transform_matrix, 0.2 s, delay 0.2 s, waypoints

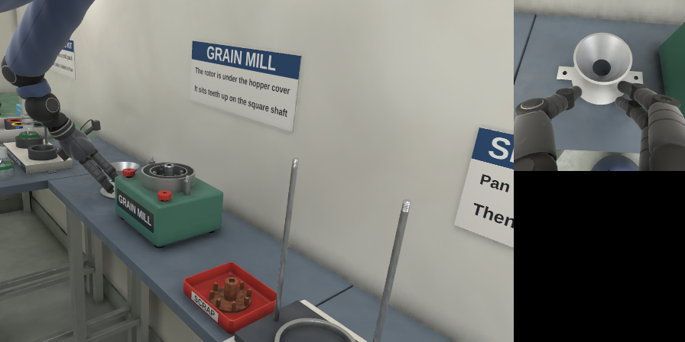R 701 242 48, 58 2 -82, 4 -100 0, 60, tips 0 -42 176, 15 40 178, -15 40 178. Base. Camera 280 -866 482, 63 71 -31, 76 -64 9
matrix: 0.816 0.039 0.577 0.701 0.031 -0.999 0.023 0.242 0.578 -0.001 -0.816 0.048; gripper: 0.060; thumb: 0.000 -0.042 0.176; index: 0.015 0.040 0.178; middle: -0.015 0.040 0.178
base: 0.000 0.000 0.000

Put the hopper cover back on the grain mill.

matrix: 0.820 0.034 0.571 0.743 0.027 -0.999 0.021 0.242 0.572 -0.002 -0.821 0.038; index: 0.015 0.041 0.178; middle: -0.015 0.041 0.178
